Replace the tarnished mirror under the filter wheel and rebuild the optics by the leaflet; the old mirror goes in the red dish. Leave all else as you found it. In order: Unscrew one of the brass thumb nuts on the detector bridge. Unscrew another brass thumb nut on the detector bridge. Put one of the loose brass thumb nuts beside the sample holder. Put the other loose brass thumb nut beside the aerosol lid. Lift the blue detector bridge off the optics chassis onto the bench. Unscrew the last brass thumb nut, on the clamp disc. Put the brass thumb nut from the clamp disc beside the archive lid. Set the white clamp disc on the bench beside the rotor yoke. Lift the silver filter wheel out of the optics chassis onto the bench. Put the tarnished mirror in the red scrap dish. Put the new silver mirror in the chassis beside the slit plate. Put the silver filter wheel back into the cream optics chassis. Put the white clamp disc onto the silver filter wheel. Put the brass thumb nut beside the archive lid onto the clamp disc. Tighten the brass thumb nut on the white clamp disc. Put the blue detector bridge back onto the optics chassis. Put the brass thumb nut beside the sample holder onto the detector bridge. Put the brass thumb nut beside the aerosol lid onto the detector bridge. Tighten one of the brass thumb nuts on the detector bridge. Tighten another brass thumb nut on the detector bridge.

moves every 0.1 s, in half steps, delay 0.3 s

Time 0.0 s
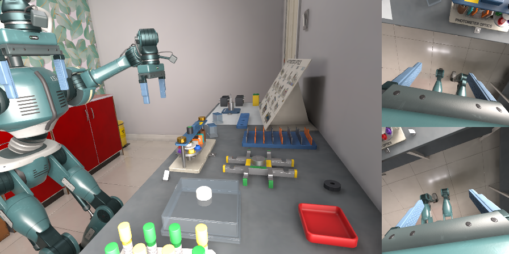C517 R413511375500600500461500408110e343469350 L465531453501600500462500408110e437489522

hold
B504500501
B513501502
B526502504
B538503507
B549504509
B557504510
B562504510
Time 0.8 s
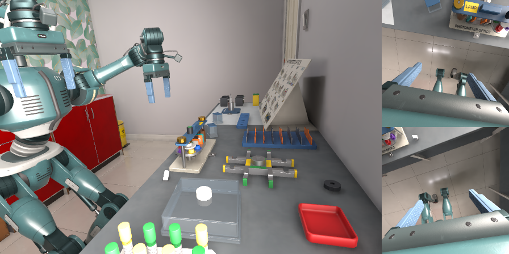C517 R423511373500600500462500407110e354469347 L474531451501600500463500407110e446489520

B565505511
B563505511
B559505511
B553504509
B544503508
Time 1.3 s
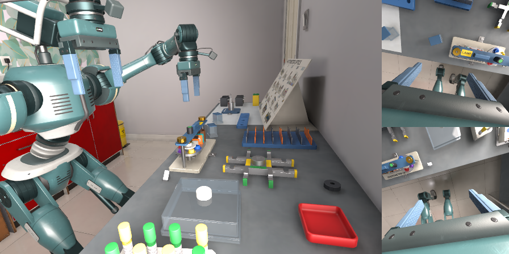C517 R462511367500600500466500406110e390469338 L509531447501600500467500406110e475489515

B533502506
B521501504
B509501501
hold
hold
